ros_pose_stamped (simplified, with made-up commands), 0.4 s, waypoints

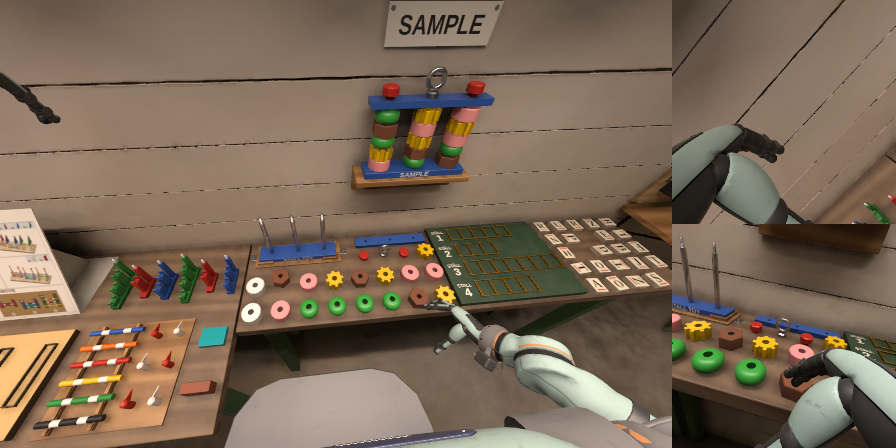R 242 -257 76, 9 57 -82, 99 -16 0, 81, tips 13 -10 103, 18 89 104, 3 90 105. L 415 376 498, 0 0 -100, -100 0 0, 81, tips 13 10 103, 18 -89 104, 3 -90 105. Base. Head -6 46. Camera 87 -8 634, 67 -7 -74, -10 -99 0
right_pose: {position: {x: 0.2422, y: -0.2571, z: 0.0758}, orientation: {x: -0.726, y: -0.618, z: -0.230, w: 0.194}}
right_gripper: {position: 0.0806}
right_thumb: {thumb_x: 0.0127, thumb_y: -0.0104, thumb_z: 0.1033}
right_index: {index_x: 0.0178, index_y: 0.0891, index_z: 0.1043}
right_middle: {middle_x: 0.0034, middle_y: 0.0897, middle_z: 0.1053}
left_pose: {position: {x: 0.4149, y: 0.3762, z: 0.4978}, orientation: {x: -0.707, y: 0.707, z: -0.001, w: 0.002}}
left_gripper: {position: 0.0806}
left_thumb: {thumb_x: 0.0127, thumb_y: 0.0103, thumb_z: 0.1033}
left_index: {index_x: 0.0178, index_y: -0.0890, index_z: 0.1043}
left_middle: {middle_x: 0.0035, middle_y: -0.0895, middle_z: 0.1052}
base: {forward: 0.0000, left: 0.0000, turn_left: 0.000}
head: {pan: -0.101, tilt: 0.798}

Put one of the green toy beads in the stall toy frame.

right_pose: {position: {x: 0.2942, y: -0.2801, z: 0.0687}, orientation: {x: -0.724, y: -0.621, z: -0.229, w: 0.195}}
right_gripper: {position: 0.0695}
right_thumb: {thumb_x: 0.0128, thumb_y: -0.0021, thumb_z: 0.1044}
right_index: {index_x: 0.0177, index_y: 0.0819, index_z: 0.1055}
right_middle: {middle_x: 0.0034, middle_y: 0.0849, middle_z: 0.1053}
left_pose: {position: {x: 0.4147, y: 0.3763, z: 0.4978}, orientation: {x: -0.707, y: 0.707, z: -0.001, w: 0.002}}
base: {forward: -0.0001, left: -0.0001, turn_left: 0.000}
